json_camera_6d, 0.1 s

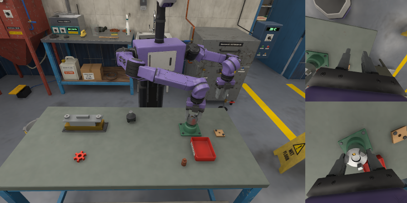R 226 94 933, -3 80 60, 97 16 -16, 59. L 428 -34 1035, -3 80 59, 100 1 3, 34. Base. Camera 722, 3 -80 -59
{"right": {"position": [0.226, 0.094, 0.933], "rotation": [0.226, -0.575, 0.787, 0.974, 0.158, -0.165], "gripper": 0.059}, "left": {"position": [0.428, -0.034, 1.035], "rotation": [-0.023, -0.595, 0.803, 0.999, 0.009, 0.035], "gripper": 0.034}, "base": [0.000, 0.000, 0.000]}

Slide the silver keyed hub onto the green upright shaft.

{"right": {"position": [0.226, 0.096, 0.935], "rotation": [0.226, -0.575, 0.787, 0.974, 0.157, -0.165], "gripper": 0.046}, "left": {"position": [0.427, -0.034, 1.035], "rotation": [-0.023, -0.595, 0.804, 0.999, 0.009, 0.034], "gripper": 0.034}, "base": [0.000, 0.000, 0.000]}
